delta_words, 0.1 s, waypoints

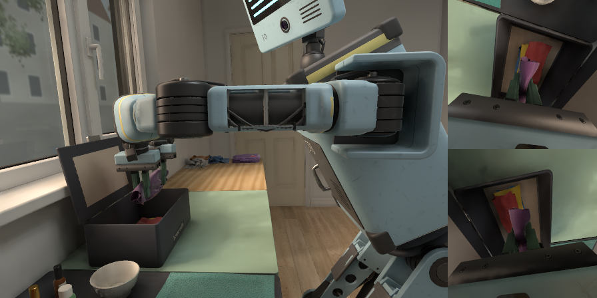R -226 217 872, -1 100 -9, 100 0 -7, 15. L -242 217 737, 2 100 8, -100 1 8, 13. Base. Camera 389, -1 14 99, 100 5 0

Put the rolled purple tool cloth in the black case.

R left 30 down 15 away 3 ccw 1 close 3 L left 32 down 14 away 4 tipaway 0 close 2 B500500500
